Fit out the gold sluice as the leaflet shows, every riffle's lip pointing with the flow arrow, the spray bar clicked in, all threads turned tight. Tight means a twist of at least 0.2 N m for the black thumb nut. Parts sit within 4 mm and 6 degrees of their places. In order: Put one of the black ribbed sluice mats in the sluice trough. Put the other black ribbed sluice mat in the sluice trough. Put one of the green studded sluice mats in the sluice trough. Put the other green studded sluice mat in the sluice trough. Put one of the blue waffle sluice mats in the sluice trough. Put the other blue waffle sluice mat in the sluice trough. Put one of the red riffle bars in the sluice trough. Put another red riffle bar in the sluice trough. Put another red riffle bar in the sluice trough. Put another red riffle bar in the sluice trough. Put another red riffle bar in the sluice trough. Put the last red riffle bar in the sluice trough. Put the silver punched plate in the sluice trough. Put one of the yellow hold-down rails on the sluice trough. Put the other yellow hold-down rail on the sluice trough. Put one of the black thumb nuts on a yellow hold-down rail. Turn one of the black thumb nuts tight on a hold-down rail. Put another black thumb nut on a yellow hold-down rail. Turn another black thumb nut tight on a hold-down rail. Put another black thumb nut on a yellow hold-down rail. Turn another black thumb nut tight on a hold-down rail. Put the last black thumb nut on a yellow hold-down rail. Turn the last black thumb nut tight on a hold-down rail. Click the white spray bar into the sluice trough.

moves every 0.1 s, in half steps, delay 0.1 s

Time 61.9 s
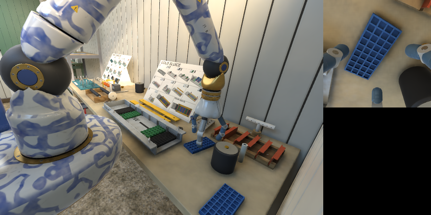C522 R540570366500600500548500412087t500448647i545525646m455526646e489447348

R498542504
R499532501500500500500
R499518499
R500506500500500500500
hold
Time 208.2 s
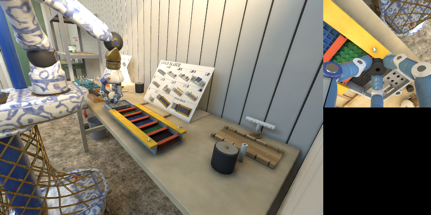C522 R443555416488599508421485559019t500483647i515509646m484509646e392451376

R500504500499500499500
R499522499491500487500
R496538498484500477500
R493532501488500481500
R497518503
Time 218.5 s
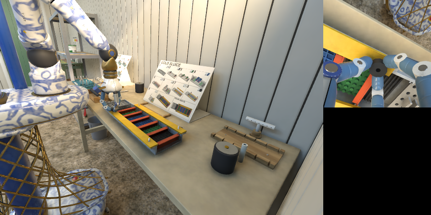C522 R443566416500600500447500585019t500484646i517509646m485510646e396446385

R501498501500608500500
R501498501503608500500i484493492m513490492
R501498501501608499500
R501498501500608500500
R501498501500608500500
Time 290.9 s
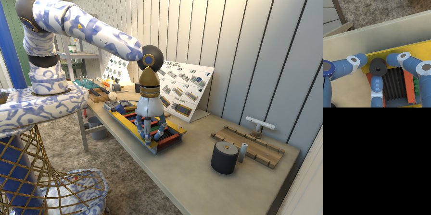C522 R491566358500600500499500600032t500475646i521512647m479512647e415479369

Ri495497500m505497500
Rt500504498i493496497m507496497
Rt500508495i486492491m514492491
Rt500514491i478487485m522488485
Rt500515492i478488486m522488486
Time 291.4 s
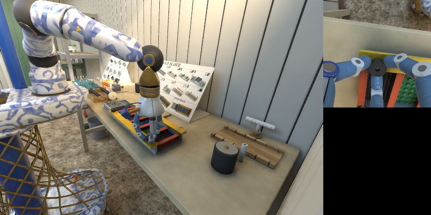C522 R491566358500600500471500596021t500482645i516509646m484509646e414480368

Rt500514493m521489487
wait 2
R500498500500546500500
R500498500500592500500e504488510
R499498499500610500500
R499498499500612500500
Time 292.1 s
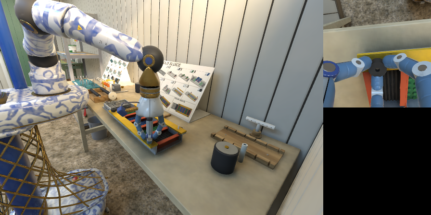C522 R491567358500600500504500600019t500483645i516508646m485509645e415479369

R500498500499612499500
R500498500499612499500e506484516
R500498500500612500500
R501498499501612499500
R501498499501610499500
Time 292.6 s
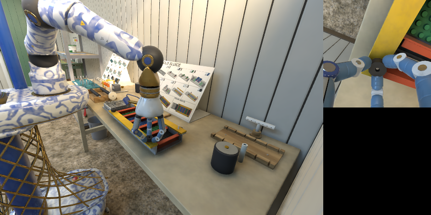C522 R491567358500600500589500545019t500483645i516508646m485509645e417475374

R500498500500610500500
R500498500499612499500i477491487m519488488e509486519
R500498500499612499500
R501498499501612499500
R501498499500612500500
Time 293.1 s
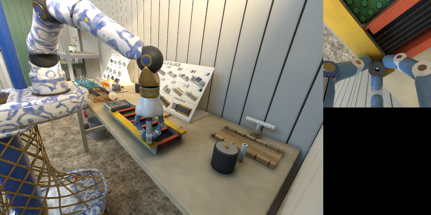C522 R491567358500600500583500445019t500482645i516508646m485508645e420471379

R501498499499612499500
R501498499499612499500e509490519
R501498499499610499500
R501498499499610499500
R500498500500612497500
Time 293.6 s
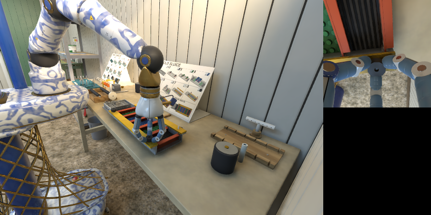C522 R491567358500600500493500400019t500482645i515508645m484507645e424468385

R501498499500608497500i480490488m522490487
R501498499500592500500e509500516
R501498499500574500500
R501498499499556499500
R501498499499544499500
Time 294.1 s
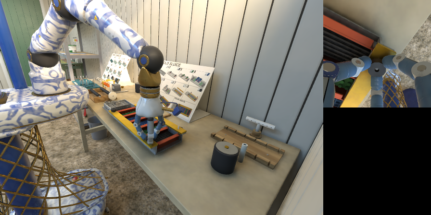C522 R491567358500600501417500444019t500482645i515508645m484508646e427467391

R501498499500536500500i479491487m521487486
R501498499500530500500
R501498499500524500500
R501498499500520500500
R500498497500516500500i477492487m519485487
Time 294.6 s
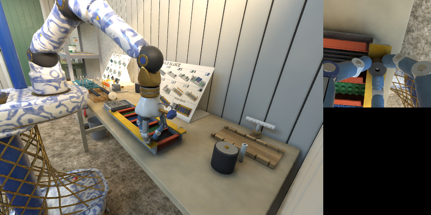C522 R491567358500600500403500474019t500483645i516507646m485510645e428467393

R500498497499514499500
R501498499499512499500
R501498499500512500500i476493486m519484486
R500498497500512500500
R500498497500510500500
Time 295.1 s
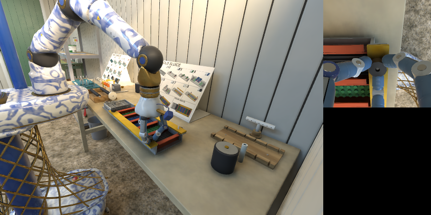C522 R491567358500600500401500487019t500483645i517507646m485510645e428467394

R500498497500510500500i476494486m518483486
R501498499500510500500
R501498499500510500500
R500498497500510500500
R500498497500508500500
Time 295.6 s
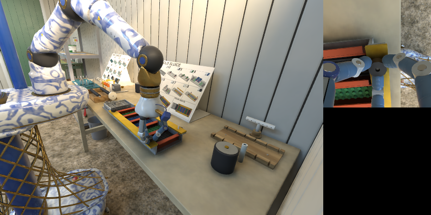C522 R491567358500600500400500497019t500483645i516507646m485510645e429467395

R500498497499508501500i475495486m518482486
R501498499499508501500
R501498499500508500500
R500498497500508500500
R500498497500508500500
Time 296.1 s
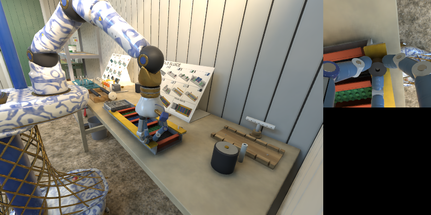C522 R491567358500600500400500504019t500483645i516508646m485510645e429467396

hold
Ri475495486m517481486
hold
hold
Rt500507497i487496494m510491494
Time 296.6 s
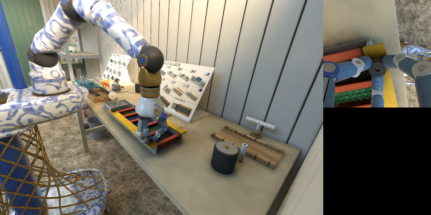C522 R491567358500600500400500508019t500483645i516508646m485509645e430467396

Rt500501500i500499500m501500500
Rt500499500i501500500m499500500
Rt500498500i501501500m499500500
Rt500498499i501501499m499500499
R500500500t500498500i502502500m499500499
hold
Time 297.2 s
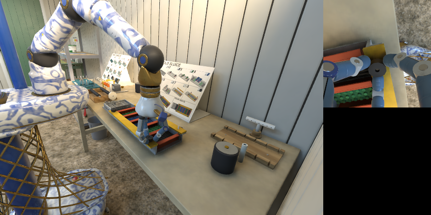C522 R491567358500600500400500508025t500480645i518509646m482512646e430467396

hold
hold
Rm500499500
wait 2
R500500500500478500500t500501500
R500498500500462500500t500500502i498500501m500499501
R500498500500472500500t500505502i493498501m505496501
Rt500500501i498500499m501499499e495500491
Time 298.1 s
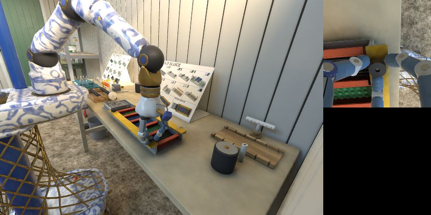C522 R491567358500600500400500491027t500479646i519510647m481511646e429467395

Rt500507496i490495495m510494495
R500500500t500511494i484491491m516491491
Rt500510495i487493493m515492493
Rt500510495i486492492m516491491
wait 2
R500498500500504500500m516491492
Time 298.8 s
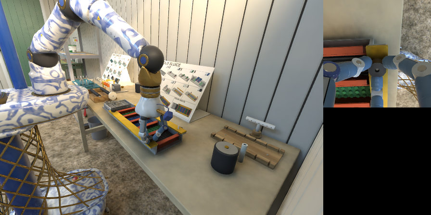C522 R491567358500600500401500489020t500483645i515509645m483509646e428467394

R500498500500510500500
R500498500500512500500
R500498500499510499500
R500498500499510499500
R500498500500510500500
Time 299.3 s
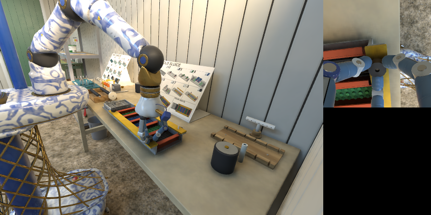C522 R491567358500600500400500497020t500483645i516508645m484510646e429467395

R501498499500510500500i484494492
R500498500500510500500t500511495i483494491m515488491
R500498500t500512494i480493489m517486489
Rt500514493i478492487m519485487
Rt500515492i477491486m520484486
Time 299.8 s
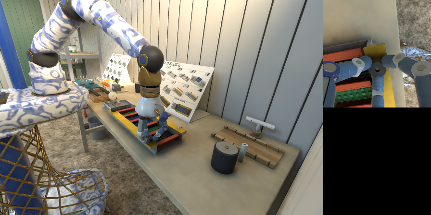C522 R491567358500600500400500504019t500483645i516507645m485511645e429467395

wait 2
R500498500500504500500
R500498500500506500500
R501498499500508500500i476492486m519483486
R501498499500508500500
R500498500500508500500
R500498500500508500500
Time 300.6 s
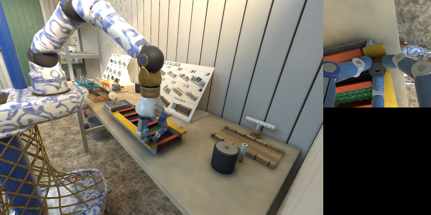C522 R491567358499600500400499509019t500483645i516507645m485511645e429467396

Ri476494486m519482486
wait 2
Rt500508496i487496494m510491494
Rt500501500i500500501m501500500
Rt500499500i501501500m499500500
Rt500498500i501501500m499500500
Rt500498499i501501499m498500499
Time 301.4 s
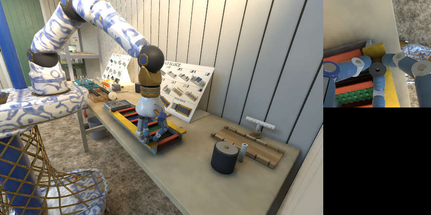C522 R491567358499600500401499512023t500481646i518507646m484513646e429467396

Rt500498500i502502500m498500500
Rt500498500m498500500
Ri501501500
Rt500498500i501502500m498500500
Rt500498501i502503501
Rt500497501m498500501
hold
Ri501501500
R497486506500496500500t500499500i501501500m499500500
